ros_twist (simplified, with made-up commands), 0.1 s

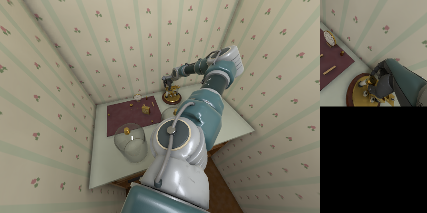R 226 -759 136, 1 1 -100, 71 -70 0, 17, tips 12 25 124, 19 69 125, 7 45 70, -10 41 64, -22 40 57. Base. Head -73 49. Camera 73 -82 698, 20 -63 -75, -95 -30 0

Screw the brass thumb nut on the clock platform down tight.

twist: {linear: {x: 0.000, y: 0.000, z: 0.000}, angular: {x: 0.00, y: 0.00, z: 0.00}}
gripper: {position: 0.008}
thumb: {thumb_x: -0.031, thumb_y: 0.026, thumb_z: 0.000}
index: {index_x: 0.023, index_y: -0.027, index_z: -0.003}
middle: {middle_x: 0.000, middle_y: 0.000, middle_z: 0.000}
ring: {ring_x: 0.000, ring_y: 0.000, ring_z: 0.000}
little: {little_x: 0.000, little_y: 0.000, little_z: 0.000}
cmd_vel: {linear: {x: 0.000, y: 0.000}, angular: {z: 0.00}}
head: {pan: 0.00, tilt: 0.00}
